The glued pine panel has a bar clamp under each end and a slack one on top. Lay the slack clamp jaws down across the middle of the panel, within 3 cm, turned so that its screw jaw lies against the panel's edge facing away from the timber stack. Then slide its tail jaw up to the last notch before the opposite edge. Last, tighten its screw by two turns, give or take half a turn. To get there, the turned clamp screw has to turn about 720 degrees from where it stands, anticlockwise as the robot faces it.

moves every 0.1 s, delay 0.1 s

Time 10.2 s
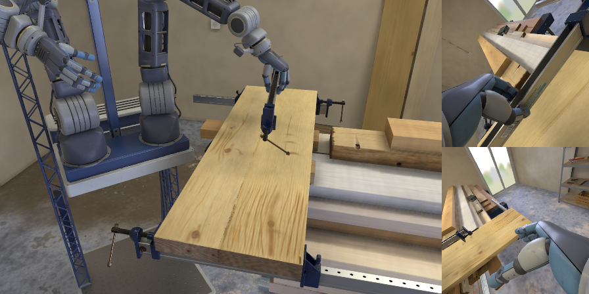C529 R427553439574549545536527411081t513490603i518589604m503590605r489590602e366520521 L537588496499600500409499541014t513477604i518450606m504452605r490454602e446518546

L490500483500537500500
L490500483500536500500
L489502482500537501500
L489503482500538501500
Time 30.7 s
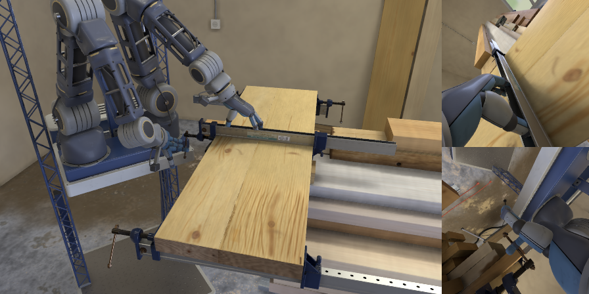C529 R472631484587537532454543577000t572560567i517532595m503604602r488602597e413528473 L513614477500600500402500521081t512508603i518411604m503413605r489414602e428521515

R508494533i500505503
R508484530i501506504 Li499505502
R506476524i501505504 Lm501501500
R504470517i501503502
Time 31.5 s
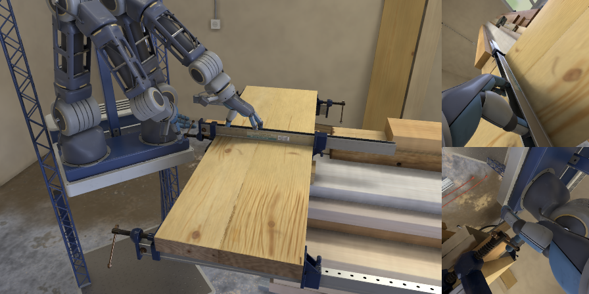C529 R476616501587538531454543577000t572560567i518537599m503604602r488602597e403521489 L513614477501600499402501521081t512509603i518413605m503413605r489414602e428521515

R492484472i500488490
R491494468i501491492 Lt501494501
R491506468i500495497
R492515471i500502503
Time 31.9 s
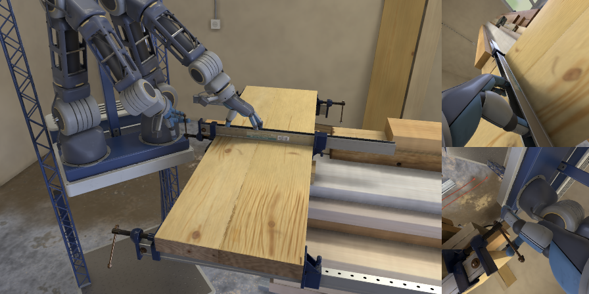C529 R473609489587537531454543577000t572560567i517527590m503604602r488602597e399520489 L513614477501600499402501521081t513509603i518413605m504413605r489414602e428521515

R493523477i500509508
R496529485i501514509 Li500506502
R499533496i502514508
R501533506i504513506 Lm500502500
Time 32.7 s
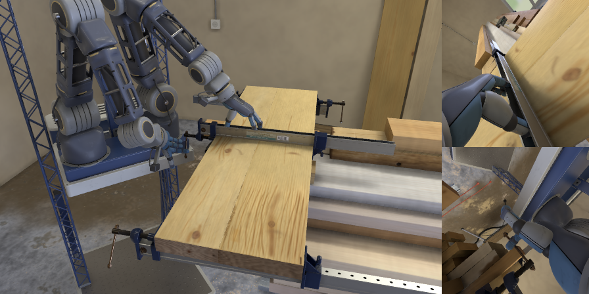C529 R471631484587537531454543577000t572560567i519540599m503604602r488602597e412528473 L512614477501600499402501521081t513510603i518414605m503414605r489414602e428521515

R509494533i500488492
R509484530i501491494
R507475524i500497500 Lm501500500
R505469516i499505506
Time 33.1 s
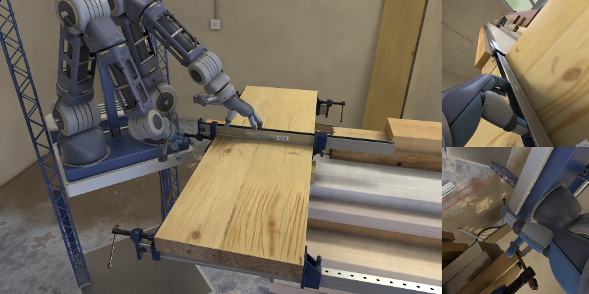C529 R475630498587538531454543577000t572560567i517525589m503604602r488602597e413526479 L512614477501600499402501521081t512510603i518414605m503415605r489414602e428521515

R502466505i500513510
R499465496i502513509 Li500504501m500499500
R496469486i503511505
R494475478i501506501
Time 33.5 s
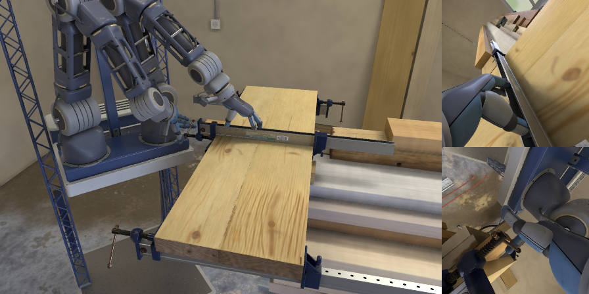C529 R476616500587537531454543577000t572560567i518537599m503604602r488602597e403521489 L512614477501600499402501521081t513510603i518414605m503415605r489414602e427521515

R492485471i499500498
R491494469i497493495 Lt500493501
R491503472 Lm501499500
R493508477
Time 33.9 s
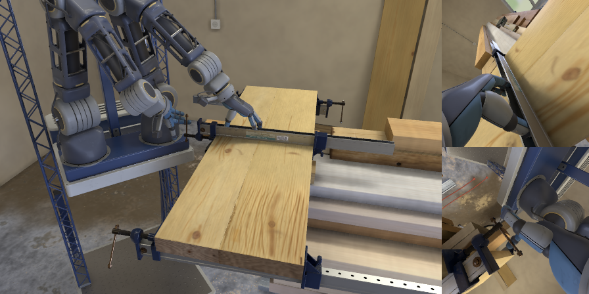C529 R473609489587537531454543577002t572560567i518543601m503604602r488602597e399520489 L512614477501600499402501521081t513510603i518414605m503414605r489414602e427521515

R495510483
R497509489 Li500503501
R498506494 Lm500499500
hold
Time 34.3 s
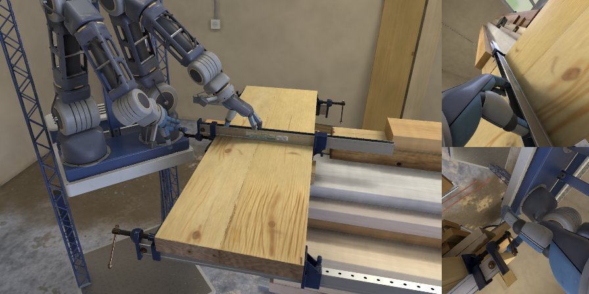C529 R471612482587537532454543577000t572560567i516538597m503604602r488602597e401521484 L512614477501600499402501521081t513511603i518415605m503414605r489414602e427521515

hold
hold
R500501500 Li500502500
R500503499
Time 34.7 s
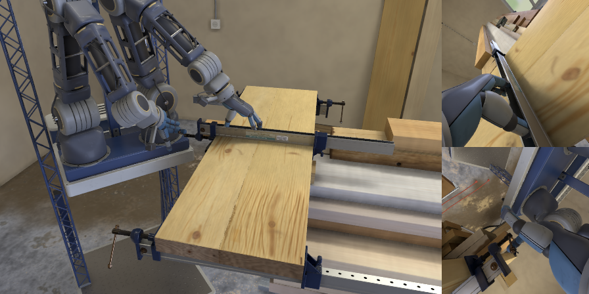C529 R470613481587537531454543577000t572560567i516537597m503604602r488602597e402522483 L512614477501600499402501521081t513511603i517415605m503414605r489414602e427521515

R499505498
R499505497
R499505497 Lt499492501
R499506498 Li501501499
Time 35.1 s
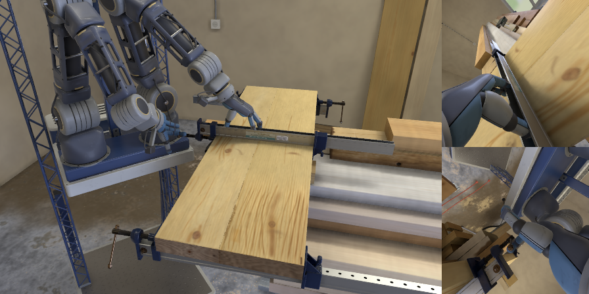C529 R470615480587537531454543577000t572560567i516537597m503604602r488602597e402522482 L512614477501600499402501521081t513511603i517415606m503414605r489414602e427521515

R500506499 Li501500499m501498500
R500506500 Li501500499
R500506500 Li501499499
R500506500 Li500498498
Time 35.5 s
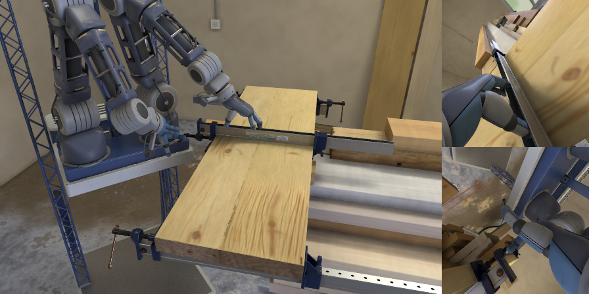C529 R470617479587537531454543577000t572560567i517536596m503604602r488602597e404523480 L512614477501600499402501521081t513511603i518415606m503413605r489414602e427521515

R500506500 Li500497498
R500506500 Li501496498
R500506500 Li501495497m500499500
R500506500 Li501494497
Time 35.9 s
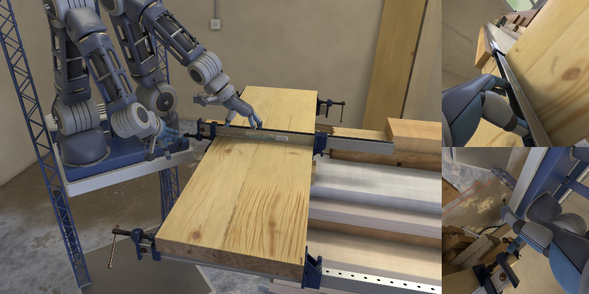C529 R470619478587538531454543577000t572560567i517536596m503604602r488602597e405524478 L512614477501600499402501521081t513510603i518415605m503413605r489414602e427521515

R501506501 Li501494496
R501506502 Li501493496m501500500
R501506502 Lt499493501i501494496
R501506502 Li500496498m500501500
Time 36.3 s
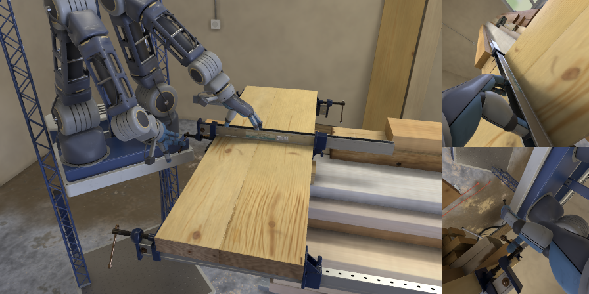C529 R469622478587538531454543577000t572560567i517536596m503604602r488602597e406525477 L512614477501600500402501521081t513510603i518410603m504413605r489414602e428521515

R501506503 L499507502i500499500
R501507503 Li500501502
R502507503 Li500503502m500501501
R500498500 Li500505502
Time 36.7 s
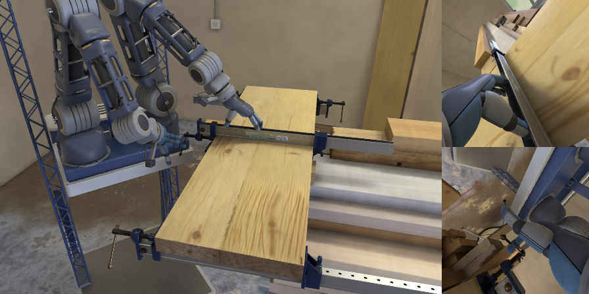C529 R469624479587538531454543577000t572560567i517534595m503604602r488602597e407526475 L512614477500600500402500521081t512511603i518407602m503413605r489414602e428521515

Ri500503502 Li500505502
R501498501 Li500505502
hold
Li499505502
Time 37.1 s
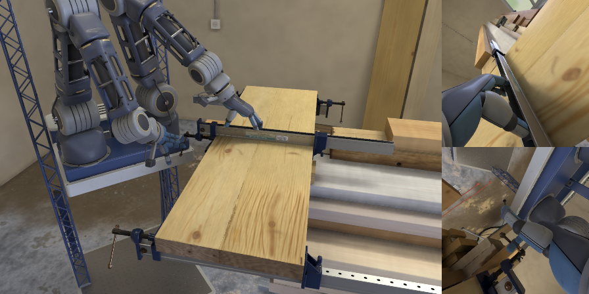C529 R470624478587538531454543577000t572560567i517537597m503604602r488602597e407526476 L512614477501600500402501521081t512512602i518411604m503414605r489414602e428521515

Li499505502
R499499501 L498506503i499506502
R495496500 L498504503t499491502i500506502m501500501
R490493499 L498499503i500506502
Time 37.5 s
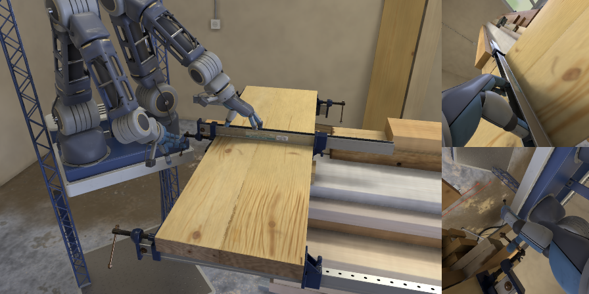C529 R469623478587537532454543577000t572560567i517537597m503604602r488602597e407525476 L512614477501600499402501521081t512512602i518412605m503414605r489414602e427521515

R486489499 L498489503
R486483498 L501477502500500498500t498493501
R492476497 L506467503499500496500
R497470495 L514464506498500493500i499500500
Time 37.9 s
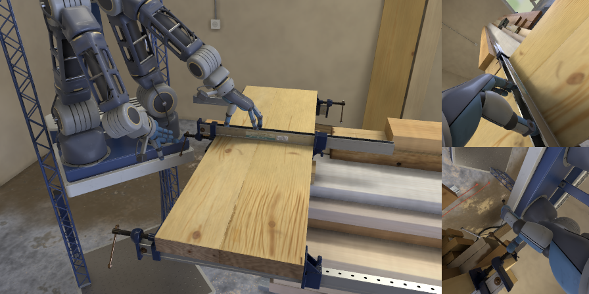C529 R464617477587537531454543577000t572560567i517537597m503604602r488602597e402523480 L513608478503600499402503521075t514504604i518418606m504414606r489414602e425521517

R499467494 L525466509497500489500i499498499m499500499
R500467494 L532468510496500485500t500504500i500497499
R500467494 L535469511495500484500i500496499
R500468495 L533471512496500484500t502504500
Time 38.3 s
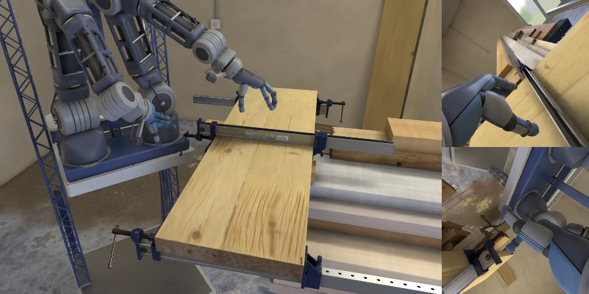C529 R464603474587538531454543577000t572560567i517537597m503604602r488602597e396520487 L525593481521598494404521520076t511505604i517418606m503414605r489414602e422521519

R500471496 L528476510497500486500
R500478497 L521481507497500490500
R499488499 L510490504498500495500
hold
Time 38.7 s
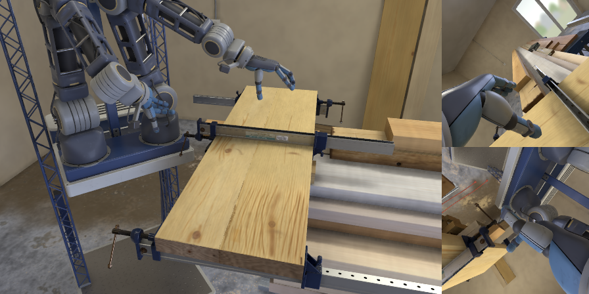C529 R464592472587538531454543577000t572560567i517537597m503604602r488602597e392519492 L537584484537592490410538519081t513507604i517414605m503414605r489414602e424521518

L499500501
R500500501
hold
hold
R500500501
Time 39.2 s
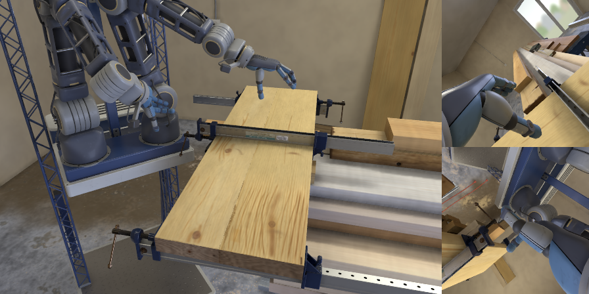C529 R464592472587538531454543577000t572560567i517537597m503604602r488602597e392518492 L537584484538592489410539519081t513507604i517414605m503414605r489414602e424521518

hold
R500500501
hold
hold
R498494498t500496503i500506504m500491503r500492503 L502496503t500501500i500499500m500499500r500498500
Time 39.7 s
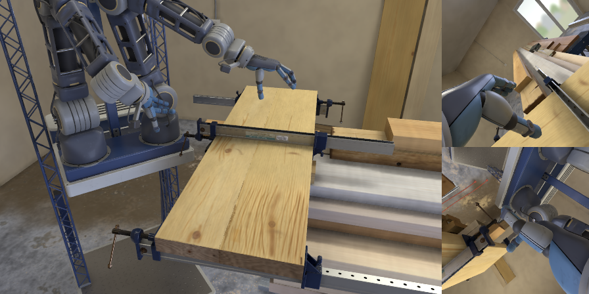C529 R465592472587538531454543577000t572560567i517537597m503604602r488602597e392519491 L537584484538592490410539519081t513507604i517414605m503414605r489414602e424521518

R497488495t497477519i501543510m500485503r501488505 L506494504t500503499i500497499m500496500r500496500
R497483492t481456532i501546508m500487502 L509491505
R496481490t455442533i501539501r501495502 L510489506
R496482490t444450519i501519496 L509490506t500501500
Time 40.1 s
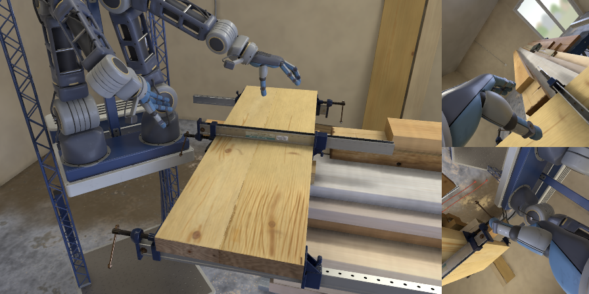C529 R464587469587538531454543577041t564530591i517577607m503590605r489591602e392518492 L540581485538592490410539519081t513510603i517412604m503411605r489410602e426520519

R497486493t461469506 L507493504
R498492497t481486499 L503496503
Rt494495499
Rt495498499
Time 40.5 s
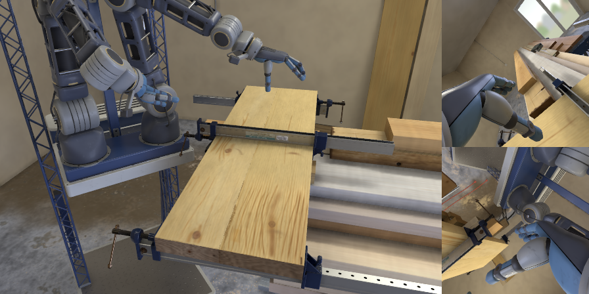C529 R463582466587538531454543577081t517490604i518589604m503590605r490590602e391518492 L543579486537592490410539519081t513511603i517411604m503410605r489410602e429519521

hold
hold
hold
hold
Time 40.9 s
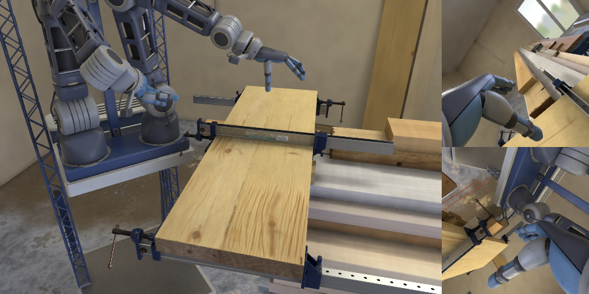C529 R463582466587538531454543577081t513489603i518589604m503590605r490590602e391518492 L543579486538592490410539519081t513511603i517411604m503410605r489410602e429519521

hold
hold
hold
hold
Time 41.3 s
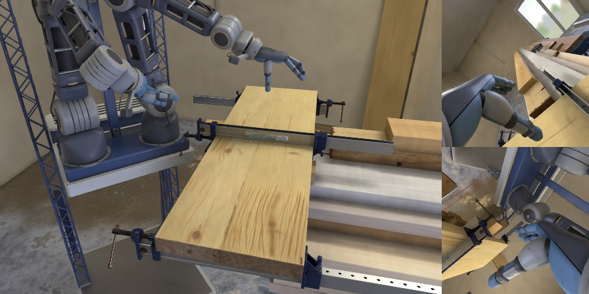C529 R463583466587538531454543577081t513489603i518589604m503590605r490590602e391518492 L543579486538592490410539519081t513511603i517411604m503410605r489410602e429519521

hold
hold
hold
hold
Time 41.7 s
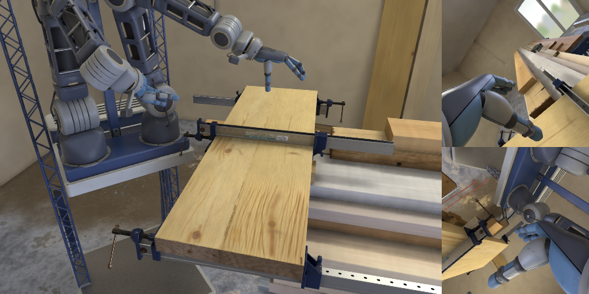C529 R463583466587538531454543577081t513489603i518589604m503590605r490590602e391518492 L543579486538592490410539519081t513511603i517411604m503410605r489410602e429519521

done
